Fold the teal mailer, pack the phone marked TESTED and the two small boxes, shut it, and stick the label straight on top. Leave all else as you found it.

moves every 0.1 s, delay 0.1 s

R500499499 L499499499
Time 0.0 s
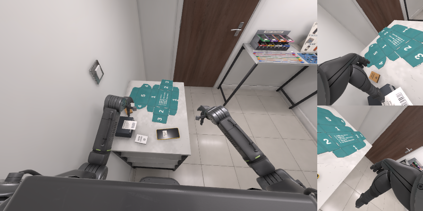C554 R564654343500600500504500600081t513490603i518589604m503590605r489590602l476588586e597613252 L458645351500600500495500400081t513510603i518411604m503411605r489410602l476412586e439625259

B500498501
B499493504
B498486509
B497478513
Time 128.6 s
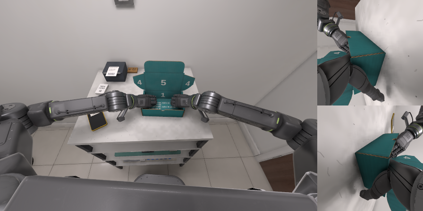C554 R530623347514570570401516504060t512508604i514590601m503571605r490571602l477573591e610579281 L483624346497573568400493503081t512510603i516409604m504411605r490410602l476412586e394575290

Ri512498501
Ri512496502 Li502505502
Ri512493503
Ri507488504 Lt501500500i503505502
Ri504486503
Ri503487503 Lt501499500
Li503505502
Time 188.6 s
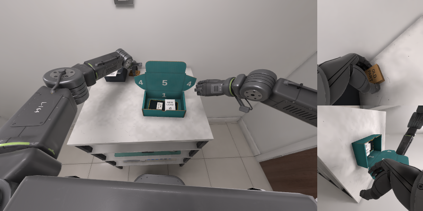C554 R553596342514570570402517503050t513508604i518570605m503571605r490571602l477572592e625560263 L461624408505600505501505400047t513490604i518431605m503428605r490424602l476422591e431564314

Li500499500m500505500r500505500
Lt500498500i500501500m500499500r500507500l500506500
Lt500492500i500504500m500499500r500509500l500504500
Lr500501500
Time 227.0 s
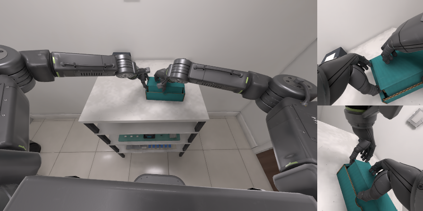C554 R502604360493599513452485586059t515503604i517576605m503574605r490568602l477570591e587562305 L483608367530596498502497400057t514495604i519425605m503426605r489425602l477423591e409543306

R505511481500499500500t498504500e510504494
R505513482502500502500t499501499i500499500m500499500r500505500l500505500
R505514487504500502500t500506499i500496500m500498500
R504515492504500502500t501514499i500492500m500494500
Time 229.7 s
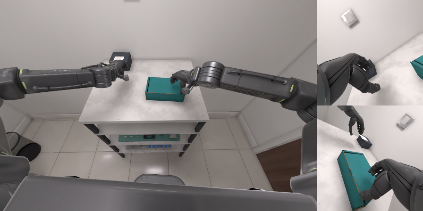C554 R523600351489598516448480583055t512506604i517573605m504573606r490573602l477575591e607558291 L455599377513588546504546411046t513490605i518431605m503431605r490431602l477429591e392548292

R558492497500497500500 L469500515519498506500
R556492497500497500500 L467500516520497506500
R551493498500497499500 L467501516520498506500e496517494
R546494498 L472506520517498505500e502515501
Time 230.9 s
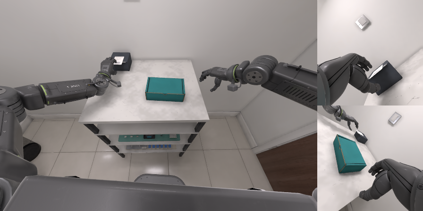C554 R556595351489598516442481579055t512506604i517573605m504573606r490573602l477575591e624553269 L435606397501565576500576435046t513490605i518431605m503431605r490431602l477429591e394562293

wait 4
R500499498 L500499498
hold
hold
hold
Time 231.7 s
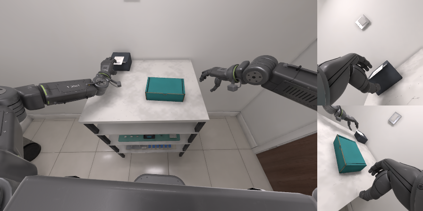C554 R556595351489598516442481579055t512506604i517573605m504573606r489573602l477575591e624553269 L435606397501565576500576435046t513490605i518431605m503431605r490431602l477429591e394562293

L500501511t500496500i500504500m500504500r500504500l500505500
L500503522t500495500i500505500m500505500r500505500l500507500
R500500499 L501504528501500501500i500505500m500505500r500505500l500507500e522505519
L500504526501499501500t500496500i500505500m500505500r500505500l500506500
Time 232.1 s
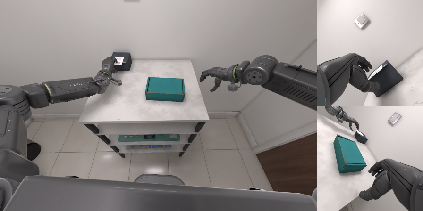C554 R556595351489598516442481579055t512506604i517573605m504573606r490573602l477575591e624553269 L435607401501565576500576435039t513487605i518435605m503435605r490435602l477435591e396563295

L500502521t500496500m500505500r500505500l500506500
L500502516t500496500i500504500m500505500r500505500l500506500
L500500509t500495500i500504500m500505500r500505500l500505500
Lt500495500m500505500r500505500l500505500
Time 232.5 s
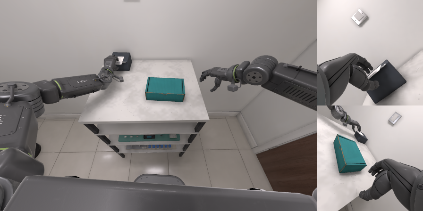C554 R556595351489598516442481579055t512506604i517573605m504573606r490573602l477575591e623553269 L435608409500564577499577436029t513482605i518440605m503441605r490441602l477442591e402565300

Lt500495500i500504500m500505500r500505500l500505500
L500499499t500495500i500504501m500505500r500505500l500505500
Lt500495500m500505500r500505500l500505500
Lt500495500i500505500m500505500r500505500l501505500
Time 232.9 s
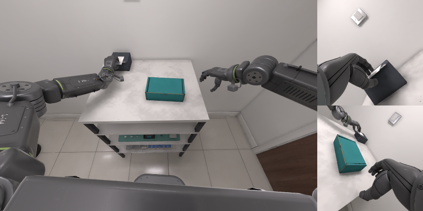C554 R556595351489598516442481579055t512506604i517573605m504573606r490573602l477575591e624553269 L435608409500564577500577436018t513476605i518444606m503447605r490447602l476448591e403565301

Lt500495500i500507500m500505500r500505500l501505500
Lt500495500i500507500m500505500r500505500l500505500
Lt499494500i500506500m500500499r500505500l500504500
Lt499494499i500507499m500500499r500505500
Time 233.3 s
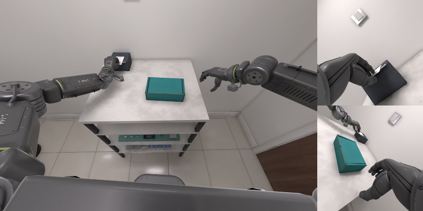C554 R556595351489598516442481579055t512506604i517573605m504573606r490573602l477575591e623553269 L435608409500564577500577436007t513471605i518451606m503451606r489453602l477454592e403565301

Lt500497499i500504499m500503499r500505500l500502500
Lt501494498i500505498r500502499
L500499499t502489496i499506497m500504499r501503499
L500497499t502487495i499506497r501504498
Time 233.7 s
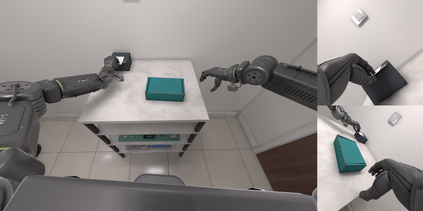C554 R556595351489598516442480579055t512506604i517573605m504573606r490573602l477575591e623553269 L435608410500564577499577436003t513469605i518454606m503453605r489456603l476457592e403565301

L499495498i499507497m500505498r501503499
L500493497t501492497r500504498
L500490494t501493498
L500488491
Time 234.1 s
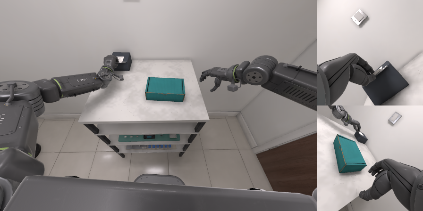C554 R556596351489598516442481579055t512506604i517573605m504573606r490573602l477575591e624553268 L435606409500564577499577436000t513465603i517455605m503454605r489456602l476457592e403564300

L500485486
L499482482r501500500
L499474474r500499501l500501500e480484485
L499469467e475480479
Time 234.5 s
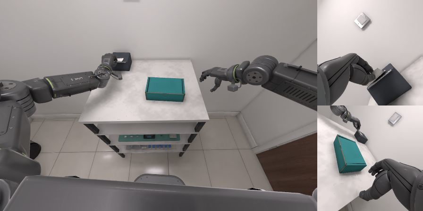C554 R556595351489598516442480579055t512506604i517573605m504573606r490573602l477575591e624553269 L435601405500564577500577436000t513464603i517455605m503455604r490459601l476457592e399562298

L499474473e482484485
Re500498501
L500495494
hold
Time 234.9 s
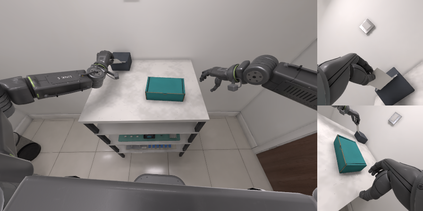C554 R556595351489598516442481579055t512506604i517573605m504573606r490573602l477575591e624553269 L435593397500564577500577436000t513464603i517455605m503455604r489458602l476458592e392556293

hold
L500499499
Rt504502501i500503500
Rt525514500i501513498m500509500r500504500l500501500
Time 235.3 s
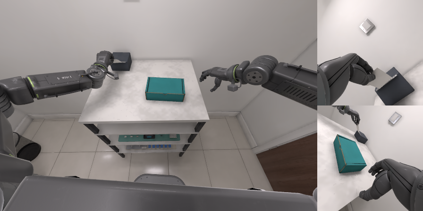C554 R556595351489598516442481579055t513506604i517573605m504573606r490573602l477575591e624553269 L435593397500564577500577436000t513464603i517455605m503455604r489458602l476458592e392556292

Rt543535490i503532489m500528498r499513499l498506498
Rt542554474i504538482m500545488r497531493l494513493
Rt517562462i503529483m500540484r497537486l491523485
Rt493550467i502514489r497529485l492521483 Lt500494497m500503498r500501500
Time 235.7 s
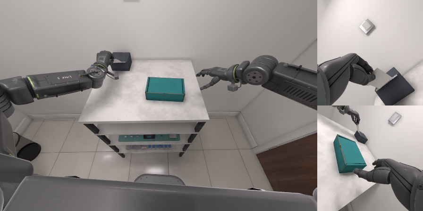C554 R556595351489598516442481579050t561547590i521609593m504610600r488596599l473584588e624553269 L435593397500564577500577436000t513464603i517455605m503455604r489458602l476458592e392556292

Rt486529479i501505495m500509492
Rt489512492i501503497m500506494r499508492l498505494
Rt493504499i501504495m500505495r499505494l499503497
R497503503500494500500t496501501 L513496495501499499500
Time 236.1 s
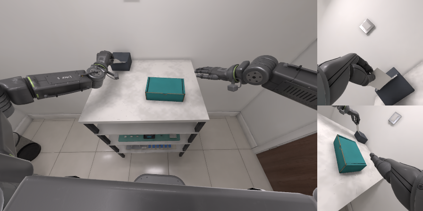C554 R556595351489598516442481579024t550586562i522619584m504627588r485619584l467600576e624553269 L435593397500564577500577436000t513465603i517456604m503456604r489459602l476458592e392556292

R493510511500484501500 L537489488501496497500
R489516519500474503500t499500500r500501500l500502498 L561487484503494495500e525501524
R488519524501469504500l500502498 L577491486506494493500e539509533
R487519526501467504500l500502498 L582496488509496493500e550515537
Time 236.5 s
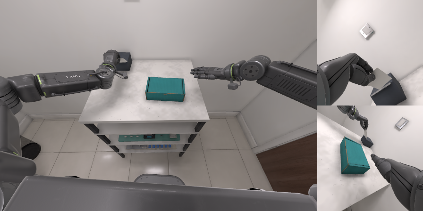C554 R554599355485598512428480567024t546587563i522619584m504629586r485622581l467603573e622554273 L449590394499562578506578438000t513465603i517456604m503456604r489459602l476458592e396555296

R487519526502467504500l499502498 L583498485512498493500e554521534
R485518525502467505500 L581500478511500495500t499494498m501502499r500501500e551532525
R485518524502467505500 L579501470508503499500e546544515
R487515519502472504500l500499501 L575503461503504502500e540553505
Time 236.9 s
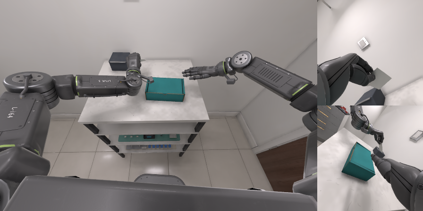C554 R549606364476597505409476534024t546587563i523619584m504629586r485622582l466604570e611562286 L477590389501552585512585448000t513465603i517456604m503456604r489459602l476458592e412562307

R491509511 L570505454498505505500e537564494
L563503446492506507500e537574482
L556500438487507508500e542585467
L540498446487506508500e539574463
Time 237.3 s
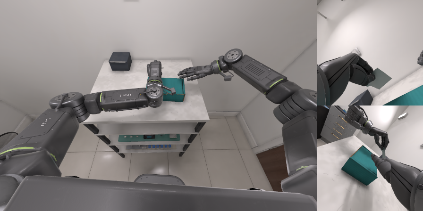C554 R546609368472596501405472515024t546587563i523619584m504629586r485622582l466603571e600566295 L502591373503556583504583444000t513465603i517456604m504456604r489460602l476458592e425582306

L520498467e527547472
R499499499500500500500
hold
hold
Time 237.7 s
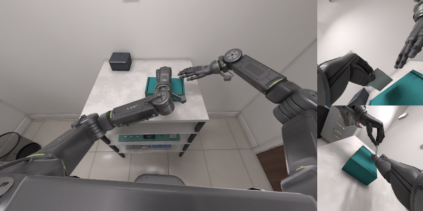C554 R546609368472596501405472515024t546587563i523619584m504629586r485622582l466603571e599567296 L510591362503564577497577436000t513465603i517456604m504456604r489460602l476458592e436601297

hold
hold
hold
hold
hold
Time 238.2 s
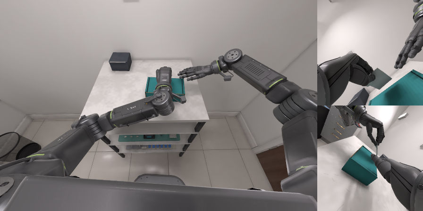C554 R546609368472596501405472515025t546587563i523619584m504629586r485622582l466603571e600567295 L510591362503564577497577436000t513465603i517456604m504456604r489460602l476458592e436602297

hold
R492500500 L500508502500504502500e496505495
R486502501 L500516504500507504500e493510490
R480503502 L499519501500507504500e493513486
R479504503 L498516495e496515484
R478504503 L498515490e500517481
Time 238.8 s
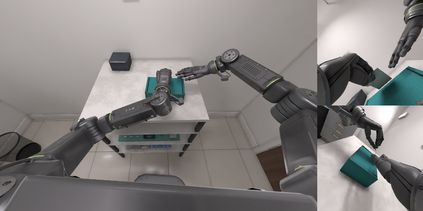C554 R542610369472596501405473515025t546587563i523619583m504629586r485622582l466603571e598567297 L510595363505564576491577436000t513465603i517456604m504456604r489460602l476458592e434604294

R479505503500501500500 L498516487e503520478
R479504503 L498516488e503518479
R479505502 L499516490e503515482
R481510499 L499513493
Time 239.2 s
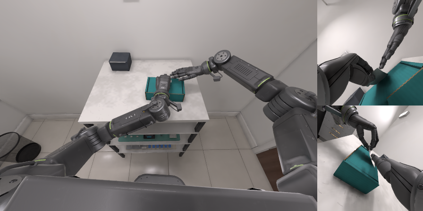C554 R535612370472596501405473516025t546587563i523619583m504629586r485622582l466603571e594568299 L510601359506564576489577437000t513465603i517456604m504456604r489460602l476458592e435611287

R485516496 L499511495
R490519494i500502497
R495518494i500501498
R498516495
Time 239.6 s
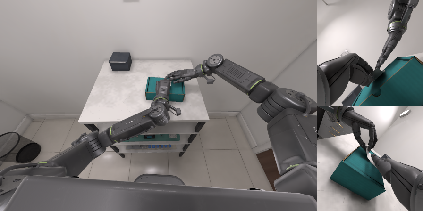C554 R530616370472596501405473516025t546587563i523619583m504629586r485622582l466603571e592571300 L510605358506564577489577437000t513465603i517456604m504456604r489460602l476458592e435613284

R499515496
R500511498
Rm500498503
R499506499500500498500r501497503
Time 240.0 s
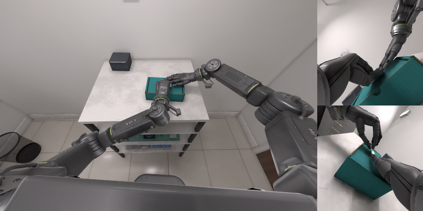C554 R529621369471596502406471516027t546587563i522621581m503632582r485624579l466603571e591573299 L509605358506564577489577437000t513465603i517456604m504456604r489460602l476458592e435613284

Ri500497503m500495506
Ri500498501
Ri500496503m500494506
Ri501498500m500494506 Lt500497499i500502499
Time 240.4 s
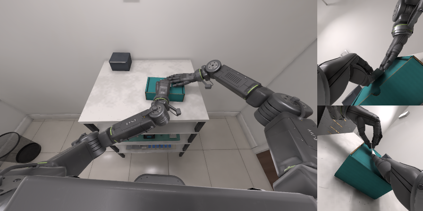C554 R529621369470595503406470516027t546587563i522622580m503632582r485624579l466603571e591574299 L510605358506564577489577437000t513465603i517456604m504456604r489460602l476458592e435613284

Ri500496503 Lt499500500i500501500m500501500
Ri500497501m501496505 Lt500501500i500499500m500499500r500499500l500499500
R500504498i501499499m501495507r501495506 Lt500502500i500498500m500498500r500498500l500498500
Ri501500499m500494507r501494507 Lt500502500i500497500m500497500r500497500l500497500
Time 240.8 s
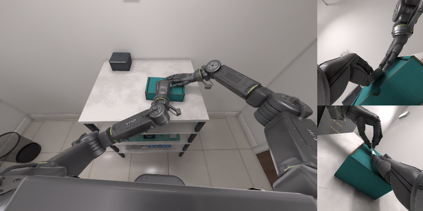C554 R529621369470595503406470516027t546587563i522621579m504632581r485624578l466603571e591574299 L510605358506564577489577437000t513466603i517455605m504456604r489459602l476458592e435613284

Ri500497503m500493508 Lt500503500i500497500m500496500r500496500l500496500
Ri500497504m500492509r501493508 Lt500511501i500491501m500490501r500487500l499489500
Ri500497504r501493508 Lt500514501i500491501m500491501r500489500l500487500
Ri500498504r501494507 Lt500514500i500492500m500493501r500491500
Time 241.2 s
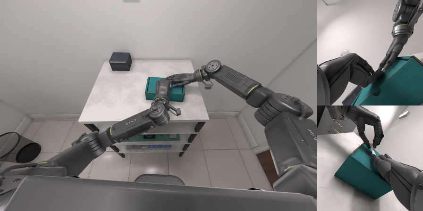C554 R529621369470595503406470516027t546587563i523621579m503632582r485624579l466603571e592574299 L510605358506564577489577437007t513470604i517451605m504450604r489453602l476452592e435613284

Rm501492510r501494507 Lt499510500r500494500l501493500
Ri499497504m500491510r501493508 Lm500498500
Ri499497504m500489512 Li501499500
Ri499498503m500489512r501492509
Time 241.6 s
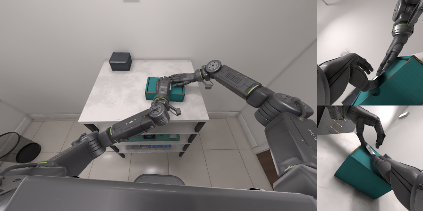C554 R529621369470595503406469516027t546587563i523621580m504632582r485624579l466603571e592574299 L509605358506564577489577437026t513481604i517443605m504443605r489443602l477441592e435613284

hold
Ri499497504r502492509 L499500498t499502500
Rm501488511 L499500497
L499499493t499500501
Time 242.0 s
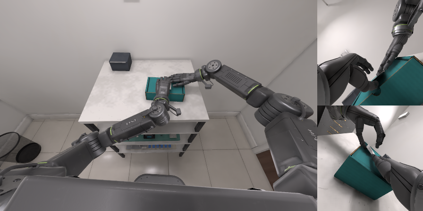C554 R529621369469595503406469516026t546587563i522621581m503631584r485623581l466603571e592574299 L510605358506564577489577437028t513483604i518442605m504442605r489442602l477440592e435613284

Rm501488511r502493508 L499498489e501506492
Ri500498502r502493507 L498499480t499499501e502513481
L496502470t500497500e503520467
Rm501488512r502492508 L496515466498498499500t501496500e509526453
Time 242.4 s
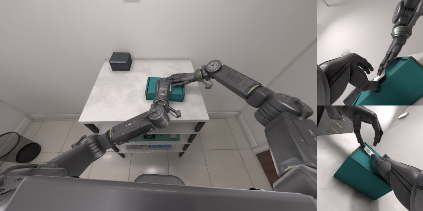C554 R529620369469595503406469516026t546587563i523620582m504630584r485622581l466603571e592574299 L509605354506564576489577437028t512483605i518442605m504442605r489442602l477440592e435615281

L498535470494495497500e516526448
R500507497i499498502r502492508 L501542482493494496500
R500507494 L502534495494496497500
R500507490 L501519504
